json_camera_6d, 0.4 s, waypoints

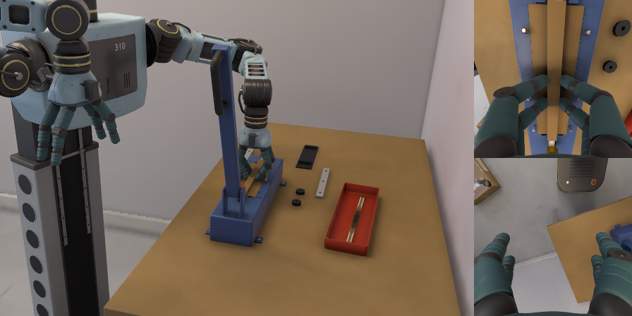R -279 -24 914, -3 92 38, 57 -30 77, 112, tips 19 -66 131, 19 66 131, -19 66 131, -19 -66 131. L 44 40 1360, -3 93 38, 97 12 -21, 12, tips 18 15 130, 19 -13 130, -19 -13 130, -19 14 130. Base. Camera 640, 3 -92 -38
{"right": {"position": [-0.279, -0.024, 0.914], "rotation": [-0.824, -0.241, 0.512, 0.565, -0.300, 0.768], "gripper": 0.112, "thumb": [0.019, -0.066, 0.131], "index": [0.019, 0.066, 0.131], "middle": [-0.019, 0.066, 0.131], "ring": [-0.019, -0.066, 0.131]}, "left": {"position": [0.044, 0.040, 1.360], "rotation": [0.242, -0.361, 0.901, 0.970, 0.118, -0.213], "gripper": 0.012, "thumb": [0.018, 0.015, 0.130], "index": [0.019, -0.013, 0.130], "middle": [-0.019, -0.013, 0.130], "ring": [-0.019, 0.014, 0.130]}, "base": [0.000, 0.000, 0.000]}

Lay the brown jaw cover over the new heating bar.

{"right": {"position": [-0.280, -0.024, 0.914], "rotation": [-0.824, -0.241, 0.512, 0.565, -0.300, 0.768], "gripper": 0.112, "thumb": [0.019, -0.066, 0.131], "index": [0.019, 0.066, 0.131], "middle": [-0.019, 0.066, 0.131], "ring": [-0.019, -0.066, 0.131]}, "left": {"position": [0.044, 0.040, 1.361], "rotation": [0.242, -0.363, 0.900, 0.970, 0.118, -0.213], "gripper": 0.023, "thumb": [0.018, 0.022, 0.130], "index": [0.019, -0.020, 0.130], "middle": [-0.019, -0.021, 0.131], "ring": [-0.019, 0.021, 0.131]}, "base": [0.000, 0.000, 0.000]}
